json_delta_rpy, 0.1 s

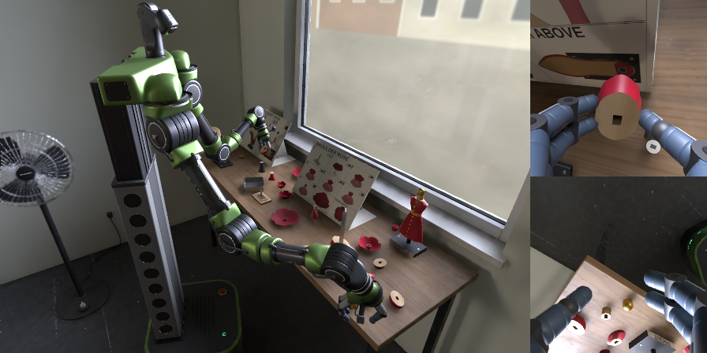R 567 -623 945, 7 15 -99, -91 42 -1, 52, tips 0 -35 146, 12 33 146, -12 34 147. L 483 593 929, 14 36 -92, 36 -88 -29, 37, tips 0 27 145, 12 -27 146, -12 -27 146. Base. Camera 230 -1175 1737, 12 86 -49, 99 -15 -2

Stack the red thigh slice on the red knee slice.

{"left": {"position": {"x": 8.2, "y": -18.5, "z": 8.3}, "rotation": {"roll": 4.8, "pitch": -1.0, "yaw": -6.9}, "grip": 0.18}}
